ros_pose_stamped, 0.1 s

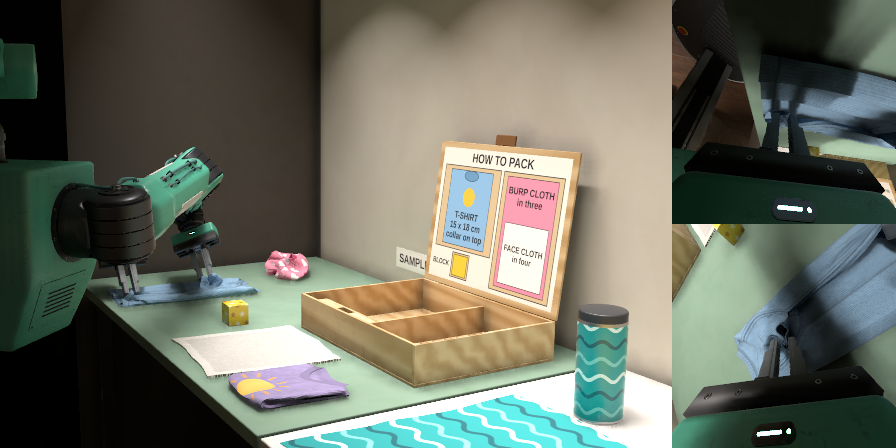R 694 -124 43, -43 -44 -79, -26 90 -35, 14. L 540 -5 30, -44 -44 -78, 70 -71 0, 13. Base. Camera -1210 -982 493, 95 26 -15, 27 -96 0
right_pose: {position: {x: 0.6939, y: -0.1236, z: 0.0427}, orientation: {x: 0.085, y: -0.942, z: 0.209, w: 0.248}}
right_gripper: {position: 0.0135}
left_pose: {position: {x: 0.5399, y: -0.0048, z: 0.0298}, orientation: {x: 0.873, y: 0.360, z: -0.306, w: 0.124}}
left_gripper: {position: 0.0132}
base: {forward: 0.0000, left: 0.0000, turn_left: 0.000}

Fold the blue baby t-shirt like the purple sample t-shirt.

right_pose: {position: {x: 0.7018, y: -0.1142, z: 0.0493}, orientation: {x: 0.086, y: -0.956, z: 0.182, w: 0.215}}
right_gripper: {position: 0.0225}
left_pose: {position: {x: 0.5467, y: 0.0021, z: 0.0355}, orientation: {x: 0.885, y: 0.365, z: -0.267, w: 0.108}}
left_gripper: {position: 0.0222}
base: {forward: -0.0002, left: -0.0002, turn_left: 0.001}
